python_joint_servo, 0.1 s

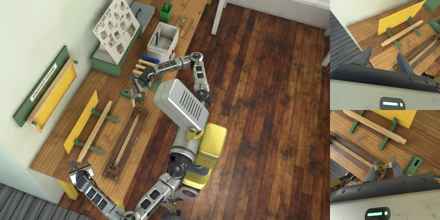R joints 77 71 -83 112 -94 51 -3, 480 -242 197, 42 40 -82, 69 -73 0, 35. L joints 91 73 -98 95 -65 40 -35, 540 303 239, 53 -52 -67, -70 -71 0, 70. Torso joints 441. Base. Camera 1 744 1781, 13 -51 -85, -94 -34 6
right.servo_j([1.338, 1.239, -1.454, 1.954, -1.645, 0.892, -0.058])
right.gripper.move(0.035)
left.servo_j([1.592, 1.270, -1.710, 1.658, -1.134, 0.706, -0.613])
left.gripper.move(0.070)
torso.move(0.441)
base.move(0.000, 0.000, 0.000)

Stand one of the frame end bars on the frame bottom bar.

right.servo_j([1.316, 1.241, -1.422, 1.895, -1.396, 0.955, -0.502])
right.gripper.move(0.000)
